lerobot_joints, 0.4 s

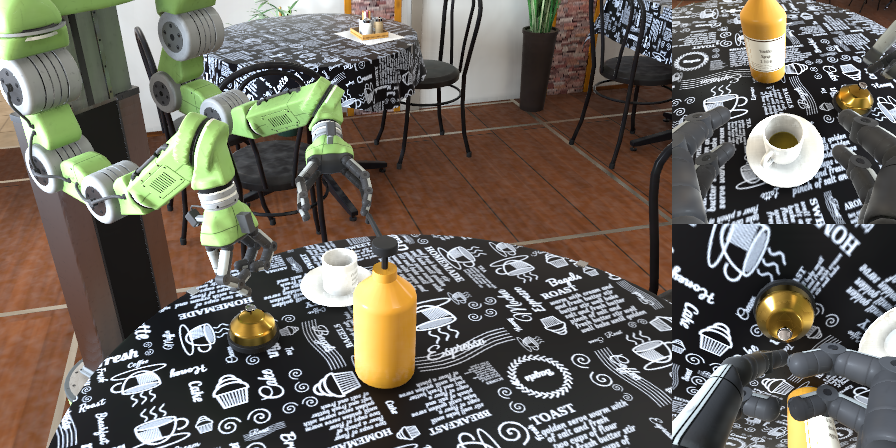R joints 3 1 71 56 118 150 24, 580 -227 867, 24 -1 -97, 0 100 -1, 0, tips 1 -3 148, 18 12 108, -18 11 108, -18 -11 109. L joints -4 -29 96 46 65 -84 69, 599 8 912, 54 -65 -53, -77 -64 0, 94, tips 19 55 146, 18 -55 147, -18 -55 146, -18 55 147. Torso joints 554. Camera 1220 -874 1491, -50 71 -50, 83 56 -4
{"right_j1.pos": 3.5, "right_j2.pos": 1.1, "right_j3.pos": 70.9, "right_j4.pos": 55.9, "right_j5.pos": 118.1, "right_j6.pos": 150.4, "right_j7.pos": 24.3, "right_grip.pos": 0, "right_thumb_x.pos": 0.6, "right_thumb_y.pos": -3.0, "right_thumb_z.pos": 147.9, "right_index_x.pos": 18.4, "right_index_y.pos": 11.5, "right_index_z.pos": 108.1, "right_middle_x.pos": -18.4, "right_middle_y.pos": 11.1, "right_middle_z.pos": 108.5, "right_ring_x.pos": -18.4, "right_ring_y.pos": -11.0, "right_ring_z.pos": 108.6, "left_j1.pos": -3.8, "left_j2.pos": -29.3, "left_j3.pos": 96.3, "left_j4.pos": 46.2, "left_j5.pos": 64.8, "left_j6.pos": -84.1, "left_j7.pos": 69.4, "left_grip.pos": 75, "left_thumb_x.pos": 18.7, "left_thumb_y.pos": 55.0, "left_thumb_z.pos": 146.3, "left_index_x.pos": 18.4, "left_index_y.pos": -55.3, "left_index_z.pos": 146.7, "left_middle_x.pos": -18.4, "left_middle_y.pos": -54.9, "left_middle_z.pos": 146.3, "left_ring_x.pos": -18.4, "left_ring_y.pos": 55.4, "left_ring_z.pos": 146.7, "t1.pos": 553.6}

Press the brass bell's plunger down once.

{"right_j1.pos": 3.4, "right_j2.pos": 4.3, "right_j3.pos": 81.3, "right_j4.pos": 45.1, "right_j5.pos": 111.1, "right_j6.pos": 158.4, "right_j7.pos": 17.3, "right_grip.pos": 0, "right_thumb_x.pos": 0.6, "right_thumb_y.pos": 0.0, "right_thumb_z.pos": 146.9, "right_index_x.pos": 18.4, "right_index_y.pos": 12.1, "right_index_z.pos": 108.6, "right_middle_x.pos": -18.4, "right_middle_y.pos": 11.2, "right_middle_z.pos": 108.5, "right_ring_x.pos": -18.4, "right_ring_y.pos": -11.1, "right_ring_z.pos": 108.5, "left_j1.pos": -3.8, "left_j2.pos": -29.3, "left_j3.pos": 96.4, "left_j4.pos": 46.3, "left_j5.pos": 64.8, "left_j6.pos": -84.1, "left_j7.pos": 69.5, "left_grip.pos": 75, "left_thumb_x.pos": 18.7, "left_thumb_y.pos": 54.5, "left_thumb_z.pos": 146.3, "left_index_x.pos": 18.4, "left_index_y.pos": -56.0, "left_index_z.pos": 146.6, "left_middle_x.pos": -18.4, "left_middle_y.pos": -54.9, "left_middle_z.pos": 146.2, "left_ring_x.pos": -18.4, "left_ring_y.pos": 54.9, "left_ring_z.pos": 146.5, "t1.pos": 553.7}
